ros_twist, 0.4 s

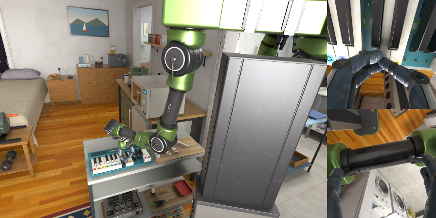R 273 -199 1611, 0 0 -100, 100 0 0, 126, tips 0 -75 146, 12 74 147, -12 74 147. L 279 512 906, -6 -4 -100, 55 -83 0, 0, tips 0 4 142, 12 -6 143, -12 -4 144. Base. Camera -619 192 1641, 92 11 -38, 15 -99 6

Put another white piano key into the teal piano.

right_twist: {linear: {x: 0.000, y: 0.001, z: 0.000}, angular: {x: 0.00, y: 0.00, z: 0.00}}
right_gripper: {position: 0.126}
right_thumb: {thumb_x: 0.000, thumb_y: 0.000, thumb_z: 0.000}
right_index: {index_x: 0.000, index_y: 0.000, index_z: 0.000}
right_middle: {middle_x: 0.000, middle_y: 0.000, middle_z: 0.000}
left_twist: {linear: {x: 0.021, y: -0.027, z: 0.042}, angular: {x: 0.00, y: 0.00, z: 0.00}}
left_gripper: {position: 0.007}
left_thumb: {thumb_x: 0.000, thumb_y: 0.039, thumb_z: 0.013}
left_index: {index_x: 0.000, index_y: -0.038, index_z: 0.008}
left_middle: {middle_x: 0.000, middle_y: -0.039, middle_z: 0.010}
cmd_vel: {linear: {x: 0.001, y: 0.000}, angular: {z: -0.002}}
